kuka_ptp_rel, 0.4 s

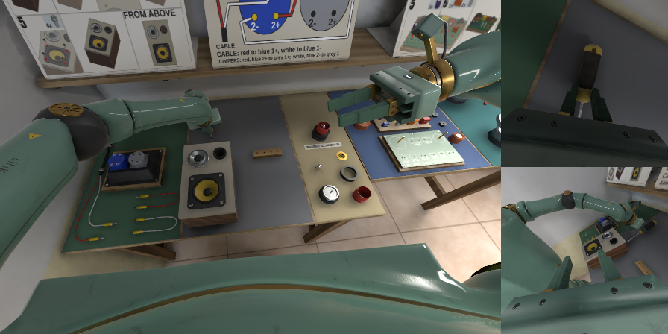R joints 48 77 -43 120 -54 68 -72, 373 -192 354, -3 94 -34, 96 -8 -28, 48. L joints 80 10 -111 52 77 -53 -93, 653 116 39, 47 2 -88, 18 -98 7, 25. Torso joints 359. Base. Head -5 59. Camera 126 -6 597, 51 -4 -86, -9 -100 0

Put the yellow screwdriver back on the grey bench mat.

L: PTP_REL {A1 -1.91, A2 -1.56, A3 -0.30, A4 -4.23, A5 -0.39, A6 2.37, A7 -9.58}
L: GRIP(0.0)
